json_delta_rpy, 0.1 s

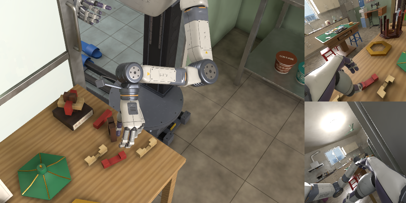R 321 -2 280, -29 94 -15, 86 33 39, 96, tips 15 -12 123, 21 106 124, 4 106 125, -13 107 122, -28 104 102. L 650 341 109, 33 -7 -94, -52 -85 -12, 37, tips 15 -21 125, 24 -73 125, 7 -73 125, -10 -40 66, -21 -39 60. Camera 1147 766 1089, -54 -34 -77, -58 82 5

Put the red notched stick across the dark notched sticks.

{"left": {"position": {"x": 1.0, "y": 1.5, "z": -14.4}, "rotation": {"roll": -2.3, "pitch": -0.6, "yaw": 1.7}}}
